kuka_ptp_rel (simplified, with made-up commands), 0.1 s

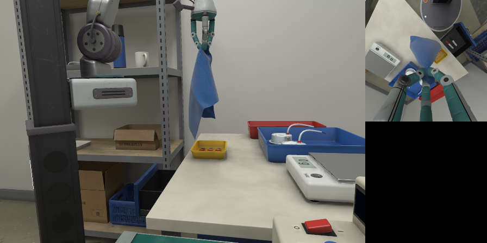R joints 37 11 105 64 -97, 303 -186 1103, 0 0 -100, 51 86 0, 0, tips 0 -6 125, 6 3 125, -6 3 127. Torso joints 666. Camera -153 -757 987, 54 83 -14, 83 -55 -3

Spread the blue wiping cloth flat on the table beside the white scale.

PTP_REL {A1 4.23, A2 -1.10, A3 1.74, A4 -0.57, A5 -0.29}
GRIP(57.0)
